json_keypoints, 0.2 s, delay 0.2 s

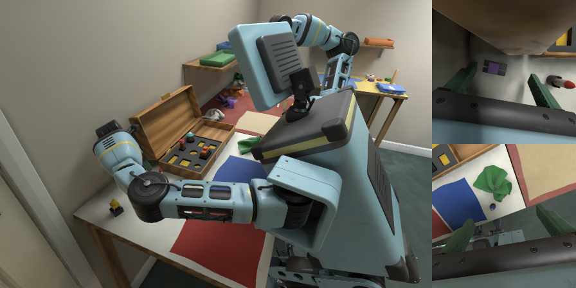R 347 -257 1111, 0 0 -100, 0 -100 0, 110. L 676 231 824, 4 -43 -90, -100 1 -5, 92. Base. Camera 60 650 1374, 44 -71 -55, -84 -54 3
{"right": {"points": [346.8, -257.4, 1230.7, 347.0, -192.3, 1110.7, 347.0, -322.3, 1110.7]}, "left": {"points": [672.0, 282.0, 932.5, 620.4, 231.6, 821.4, 732.4, 230.1, 826.7]}, "base": [0.0, 0.0, 0.000]}

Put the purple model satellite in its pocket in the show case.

{"right": {"points": [346.8, -257.4, 1230.3, 347.0, -192.4, 1110.2, 347.0, -322.4, 1110.3]}, "left": {"points": [671.8, 278.2, 922.0, 620.2, 227.8, 810.9, 732.2, 226.2, 816.2]}}
